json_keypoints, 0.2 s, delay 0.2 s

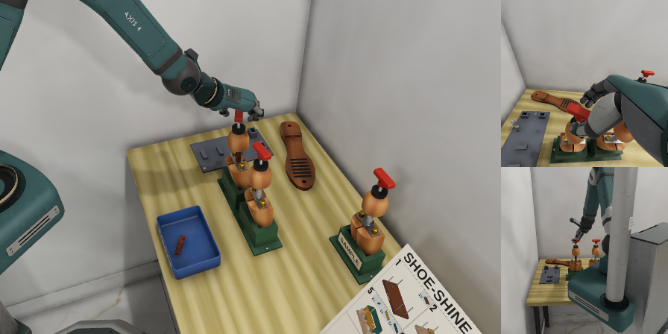R 556 -245 1060, 45 23 -87, 45 -89 0, 44, tips 15 17 124, 21 76 125, 4 77 125. Base. Camera -188 -633 1687, 65 31 -69, 46 -89 4
{"arm": {"points": [502.9, -271.7, 1164.0, 541.9, -215.7, 1060.2, 570.7, -273.3, 1059.9], "thumb": [14.7, 17.2, 123.9], "index": [21.0, 76.4, 125.1], "middle": [4.3, 76.8, 125.2]}, "base": [0.0, 0.0, 0.000]}

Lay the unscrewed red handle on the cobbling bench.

{"arm": {"points": [503.1, -272.0, 1164.0, 548.3, -228.3, 1060.2, 564.7, -261.1, 1060.0], "thumb": [14.7, 31.3, 124.0], "index": [21.0, 60.8, 125.2], "middle": [4.3, 59.4, 125.4]}, "base": [-0.1, 0.0, 0.000]}
